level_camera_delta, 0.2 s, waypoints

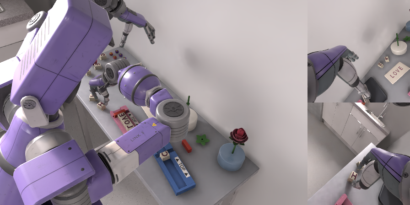R -206 784 779, 0 100 -1, -79 0 62, 24, tips 15 20 124, 15 74 126, 6 44 74, -10 40 66. L -56 585 887, 0 100 0, -97 0 -26, 96, tips 15 12 123, 21 -106 124, 4 -106 125, -13 -107 122. Base. Camera 1718, 1 72 70, 100 -1 0

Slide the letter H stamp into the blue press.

R500505501501501499499t500500500i500499500m500500499r500500499 L500500500
